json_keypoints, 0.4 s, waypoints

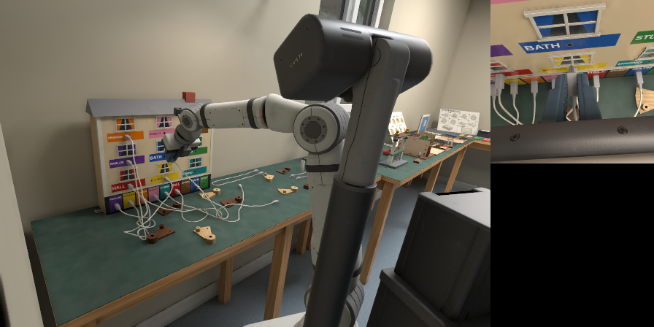R 575 342 946, 61 27 -75, 41 -91 0, 11. Base. Camera -331 391 1246, 89 -32 -32, -31 -95 9
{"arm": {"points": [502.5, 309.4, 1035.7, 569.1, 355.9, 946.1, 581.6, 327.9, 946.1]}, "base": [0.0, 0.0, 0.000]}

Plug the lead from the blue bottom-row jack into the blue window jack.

{"arm": {"points": [517.5, 316.1, 1035.9, 586.7, 357.9, 946.6, 594.8, 339.7, 946.6]}, "base": [-0.6, 0.0, 0.000]}
